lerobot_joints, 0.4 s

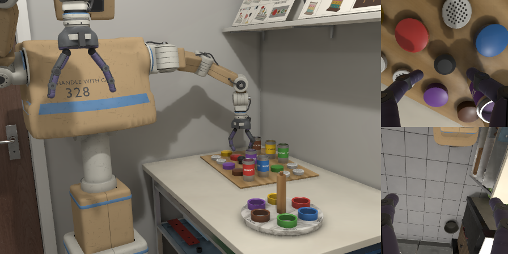R joints 141 -2 -120 70 -84 57 61, 393 -113 468, 0 0 -100, 0 100 0, 126, tips 0 -74 146, 0 74 147. L joints 97 129 -125 67 -60 6 -121, -94 696 77, 0 0 -100, 88 47 0, 61, tips 0 39 146, 0 -38 147. Torso joints 622. Base. Camera 1365 -340 568, -86 46 -21, 48 88 -4
{"right_j1.pos": 140.7, "right_j2.pos": -2.2, "right_j3.pos": -119.7, "right_j4.pos": 70.1, "right_j5.pos": -83.8, "right_j6.pos": 57.2, "right_j7.pos": 61.3, "right_grip.pos": 100, "right_thumb_x.pos": 0.0, "right_thumb_y.pos": -74.4, "right_thumb_z.pos": 146.1, "right_index_x.pos": 0.0, "right_index_y.pos": 73.6, "right_index_z.pos": 146.7, "left_j1.pos": 97.4, "left_j2.pos": 129.3, "left_j3.pos": -125.4, "left_j4.pos": 67.3, "left_j5.pos": -60.3, "left_j6.pos": 6.5, "left_j7.pos": -120.6, "left_grip.pos": 48, "left_thumb_x.pos": 0.0, "left_thumb_y.pos": 39.3, "left_thumb_z.pos": 146.0, "left_index_x.pos": 0.0, "left_index_y.pos": -38.4, "left_index_z.pos": 146.6, "t1.pos": 621.8, "forward.pos": 0.0, "left.pos": 0.0, "turn_left.pos": 0.0}

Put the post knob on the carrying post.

{"right_j1.pos": 140.7, "right_j2.pos": -2.2, "right_j3.pos": -119.7, "right_j4.pos": 70.1, "right_j5.pos": -83.8, "right_j6.pos": 57.3, "right_j7.pos": 61.3, "right_grip.pos": 100, "right_thumb_x.pos": 0.0, "right_thumb_y.pos": -74.4, "right_thumb_z.pos": 146.1, "right_index_x.pos": 0.0, "right_index_y.pos": 73.6, "right_index_z.pos": 146.8, "left_j1.pos": 100.0, "left_j2.pos": 128.4, "left_j3.pos": -128.9, "left_j4.pos": 65.1, "left_j5.pos": -58.8, "left_j6.pos": 6.6, "left_j7.pos": -121.1, "left_grip.pos": 41, "left_thumb_x.pos": 0.0, "left_thumb_y.pos": 34.3, "left_thumb_z.pos": 146.0, "left_index_x.pos": 0.0, "left_index_y.pos": -33.4, "left_index_z.pos": 146.6, "t1.pos": 621.7, "forward.pos": 0.0, "left.pos": 0.1, "turn_left.pos": 0.0}
